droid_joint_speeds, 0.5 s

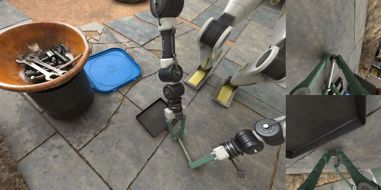R joints 56 10 -67 53 -5 -8 15, 461 4 27, 32 54 -78, -85 53 2, 23. L joints 50 15 -57 52 13 2 -67, 536 135 35, 64 -38 -67, 54 -40 74, 23. Torso joints 21. Camera 792 -37 747, -47 -29 -83, -62 78 8

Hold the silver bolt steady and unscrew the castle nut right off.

[0.01, -0.05, 0.00, -0.11, 0.01, 0.07, -0.01, 1.00, 0.03, -0.05, 0.00, -0.12, 0.00, 0.06, 0.00, 1.00, 0.000]
